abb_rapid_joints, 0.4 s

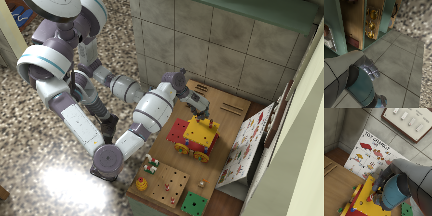R joints 84 36 -78 114 41 -93 80, 674 -42 1104, 3 -1 -100, 99 -14 3, 6, tips 21 44 152, 34 70 154, 9 71 154. L joints -4 2 -17 107 132 99 156, 332 275 711, -44 83 -34, -71 -9 70, 56, tips 22 -19 153, 30 -96 155, 6 -96 154. Torso joints 557. Base. Camera 834 -949 2585, -19 50 -84, 95 31 -3
T_ROB_R: MoveAbsJ [84.2,35.6,-77.6,113.7,41.4,-92.8,80.5], vmax, fine, tool0;
T_ROB_R: g_MoveTo 5.9;
T_ROB_R: Set_thumb [21.2,44.4,152.5];
T_ROB_R: Set_index [34.1,70.4,154.1];
T_ROB_R: Set_middle [8.8,71.0,154.2];
T_ROB_L: MoveAbsJ [-4.0,2.4,-16.7,106.5,132.4,99.5,156.3], vmax, fine, tool0;
T_ROB_L: g_MoveTo 56.3;
T_ROB_L: Set_thumb [21.5,-19.3,153.4];
T_ROB_L: Set_index [29.6,-95.7,154.9];
T_ROB_L: Set_middle [6.2,-96.3,154.5];
Set_torso [556.9];
Set_base [0.0,0.0,0.0];

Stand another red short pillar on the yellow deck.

T_ROB_R: MoveAbsJ [83.6,35.7,-77.8,113.7,40.8,-92.3,80.6], vmax, fine, tool0;
T_ROB_R: g_MoveTo 0.0;
T_ROB_R: Set_thumb [22.1,54.0,149.5];
T_ROB_R: Set_index [32.7,64.5,152.3];
T_ROB_R: Set_middle [8.5,65.9,151.3];
T_ROB_L: Set_thumb [21.6,-19.5,153.4];
T_ROB_L: Set_index [29.6,-95.8,154.8];
T_ROB_L: Set_middle [6.2,-96.4,154.5];
